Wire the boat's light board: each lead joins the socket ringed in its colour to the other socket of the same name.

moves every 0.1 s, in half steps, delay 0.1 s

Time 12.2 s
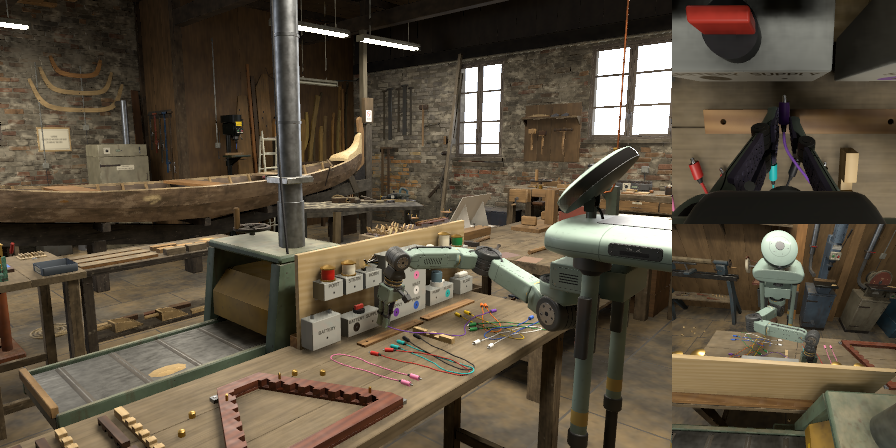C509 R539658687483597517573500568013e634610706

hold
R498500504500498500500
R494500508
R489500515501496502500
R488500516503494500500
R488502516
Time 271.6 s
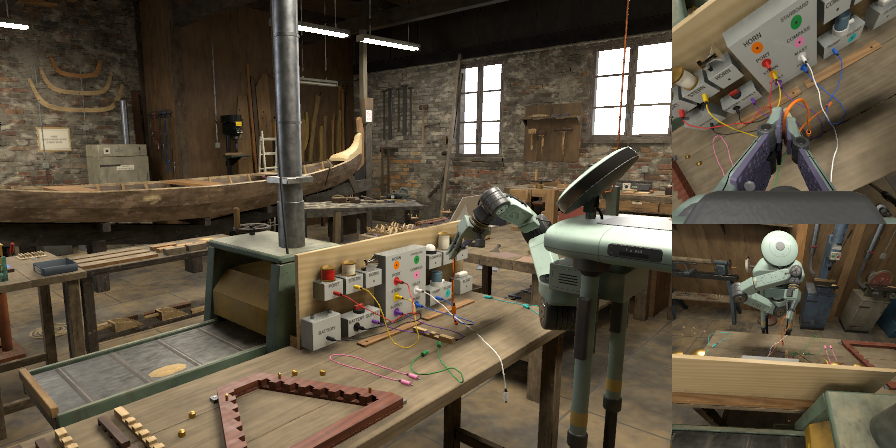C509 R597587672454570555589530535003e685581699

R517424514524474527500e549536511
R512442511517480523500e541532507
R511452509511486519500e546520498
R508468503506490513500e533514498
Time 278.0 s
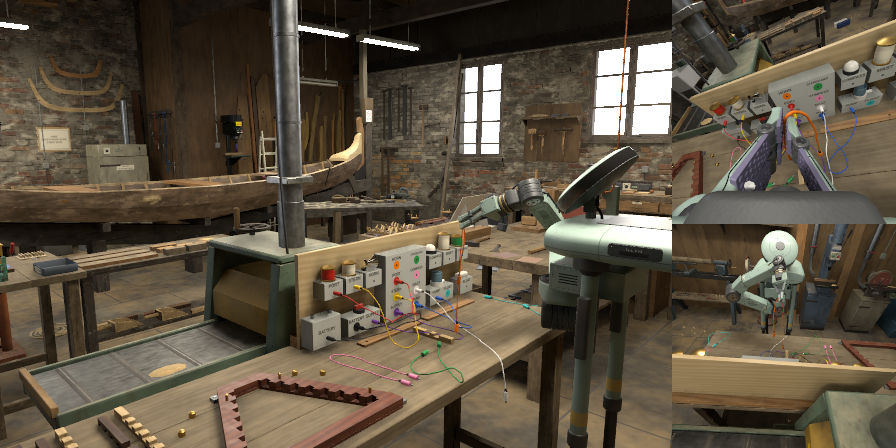C509 R609569681435546561575528560002e706588696

R570500548525512473500e559504467
R582500559528514465500e561508463
R590500565527516461500e564508458
R593502568524518458500e574504442
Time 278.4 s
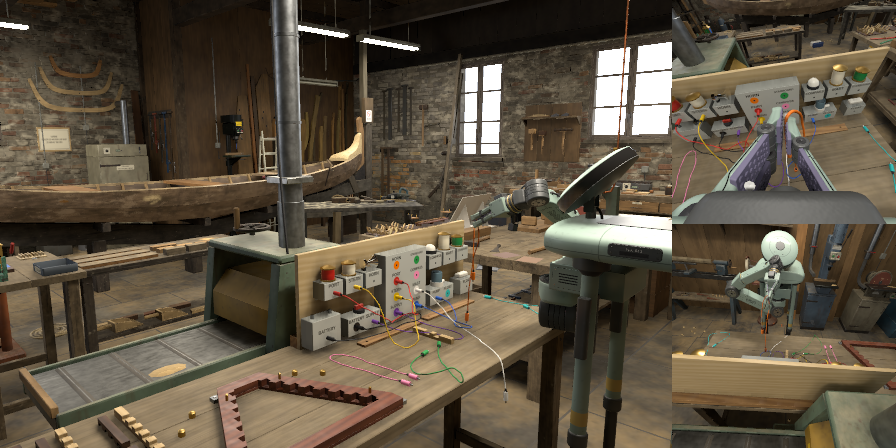C509 R622569690448545572582505557002e716590691

R594506567522516455500e578504428
R585512559517514459500e566508435
R575516554514512464500e549516455
R562522547509510471500e535522473
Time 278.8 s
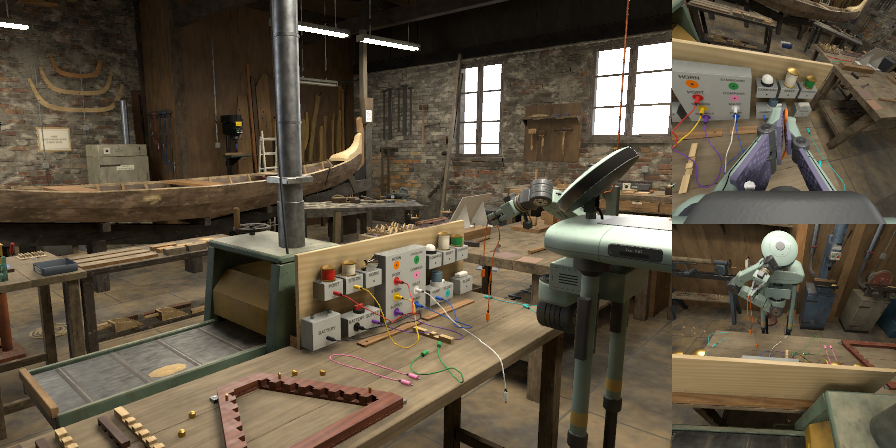C509 R642570704470546584584471546003e731592678

R554528541506508474500
R542530530503506479500
R530528519503504485500
R514528504499502493500
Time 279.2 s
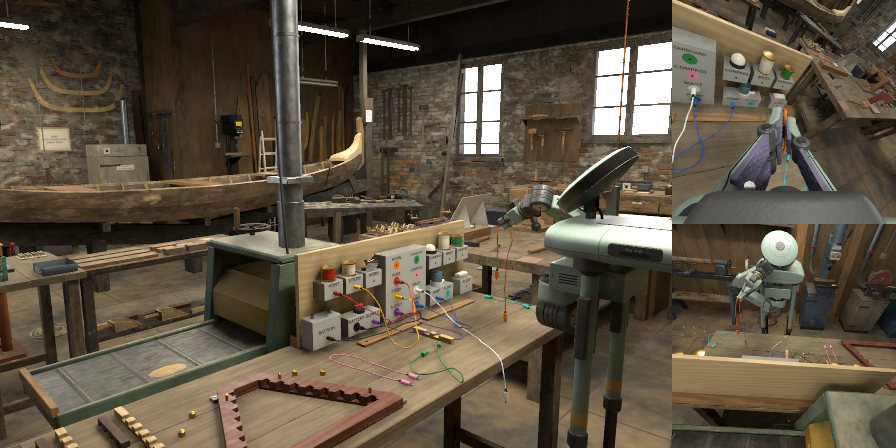C509 R653575712484546588579453539003e737597674

R499530490495500497500
R482534473490496504500
R470536460485494507500
R460542447481492511500e489494512
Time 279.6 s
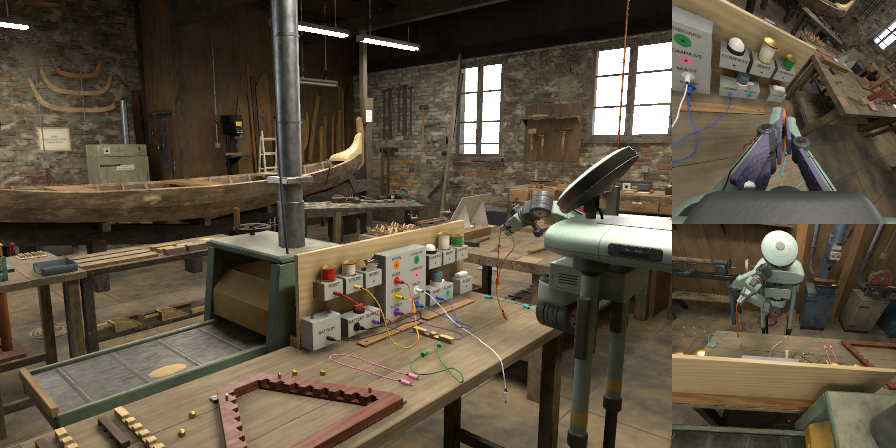C509 R654582710485549586578452541003e738599674

R451552437475490514500e486492515
R442562426469488516500e480494523
R435568419463486516500e482488516
R429578411459486514500e482484516
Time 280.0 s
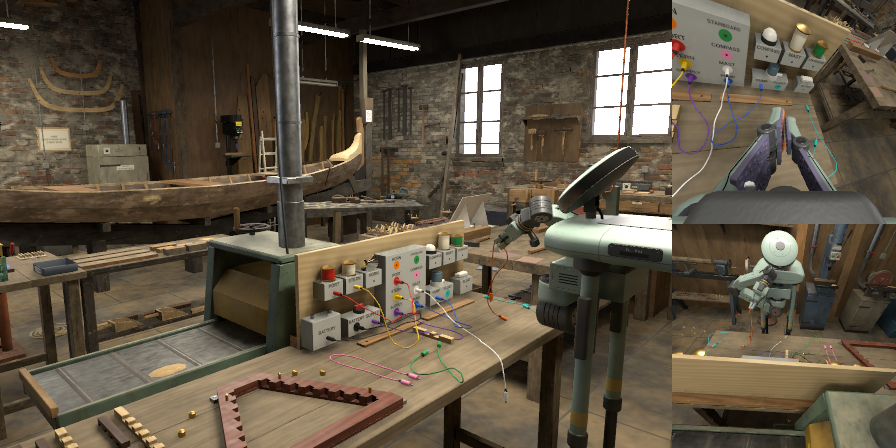C509 R642594695473562573578470555003e734597678

R425586407455486512500e473484524
R422598404451486508500e454488542
R422604406449488502500e438490556
R424606409451490495500
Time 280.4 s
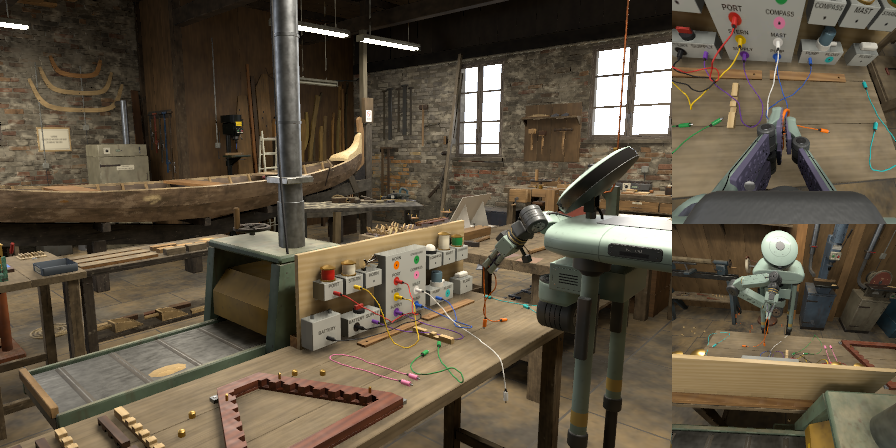C509 R629610679463577552575492566003e729594682

R429606418453492488500e409484563
R439608429459494480500e374510590
R449610444465496475500e351540600
R459610459472498471500e362540576
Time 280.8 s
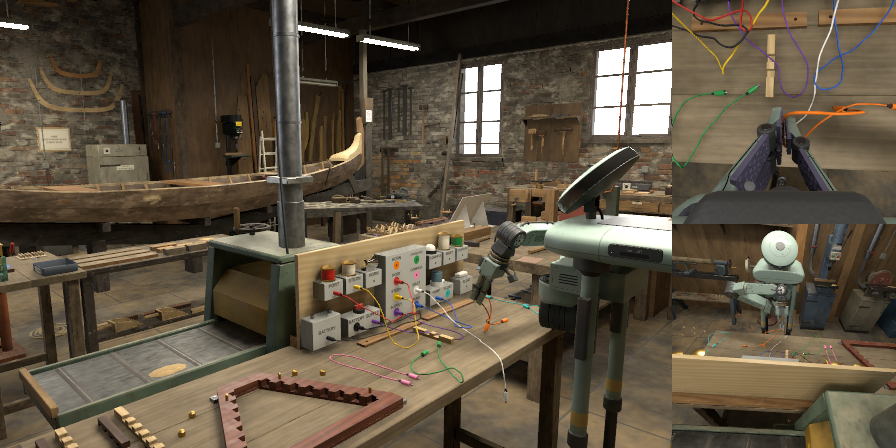C509 R613636660471594519571508569003e700594702

R468608469478500469500e383534551
R480598483482500470500
R489584494486500475500
R496558498490500482500
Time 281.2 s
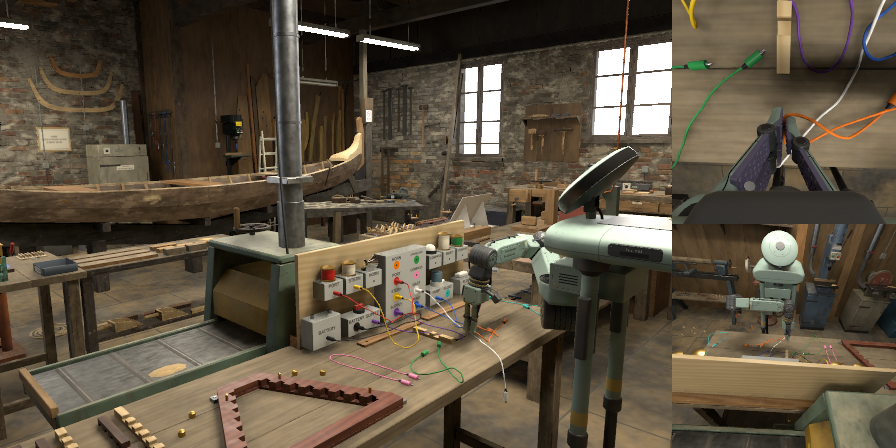C509 R607657655493600504573503569003e681600710

R497536500495500488500
R498514501
hold
hold
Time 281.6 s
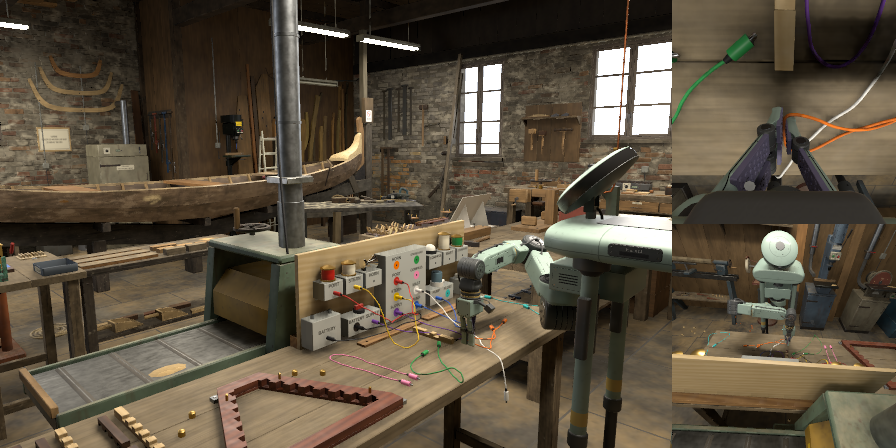C509 R607664655500600500573500568003e677602711

R500500500
hold
hold
hold
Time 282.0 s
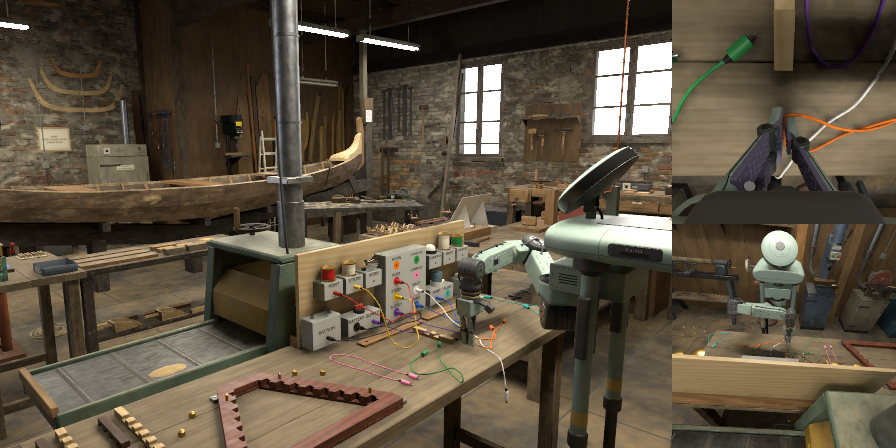C509 R607664655500600501573500568003e677601711

hold
hold
hold
hold
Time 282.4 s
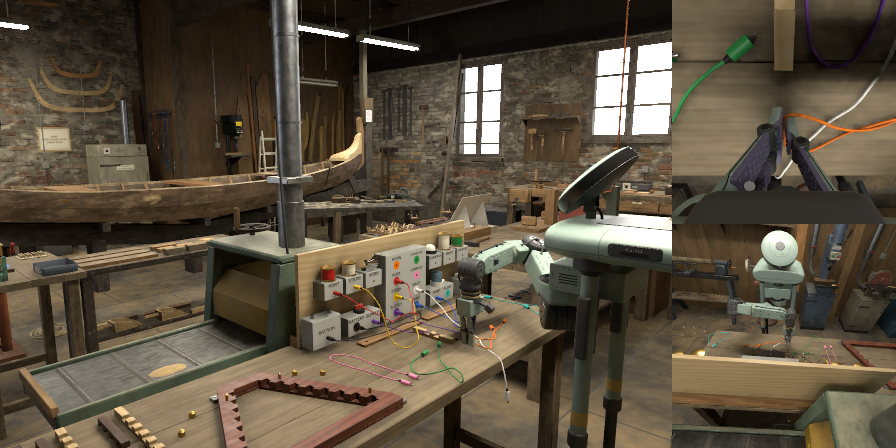C509 R607664655500600500573500568003e677601711

hold
hold
R501488502504500502500
R503472503508502503500
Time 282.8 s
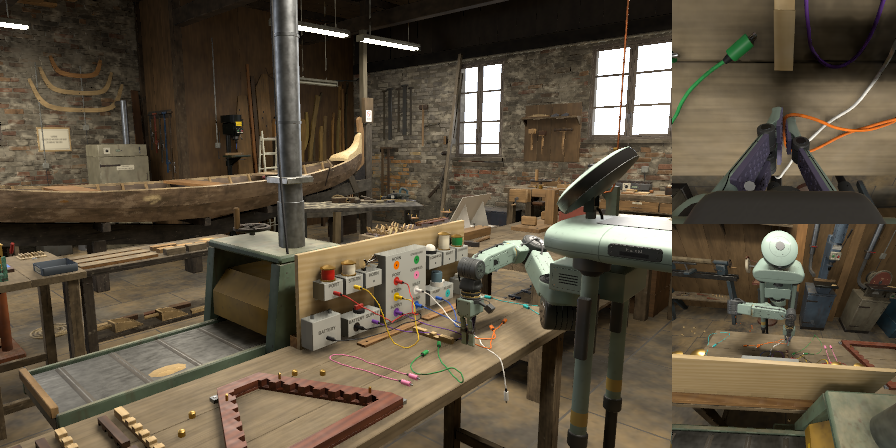C509 R607664655500600501573500568003e678601710

R508448509517502507500e502490496
R514424517525502510500e511480491
R524404527532502512500e529458478
R533390535537504513500
